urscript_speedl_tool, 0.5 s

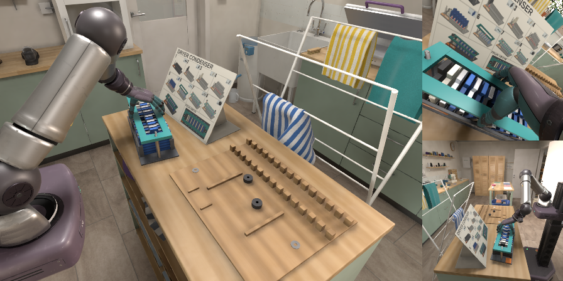R -260 533 918, 1 100 7, 92 -3 38, 96, tips 15 -16 121, 21 106 124, 4 106 125, -12 105 122, -28 101 104. Base. Camera 639, 0 59 81, 100 0 0

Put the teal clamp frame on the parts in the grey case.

speedl(in_tool([0.006, 0.003, -0.093, 0.00, 0.00, 0.00]), a=5)
rq_move(0)
set_thumb([-0.001, -0.029, -0.015])
set_index([0.000, 0.030, -0.018])
set_middle([0.000, 0.028, -0.016])
set_ring([0.000, 0.026, -0.014])
set_little([0.001, 0.025, -0.017])
set_base([0.000, 0.000, 0.000])
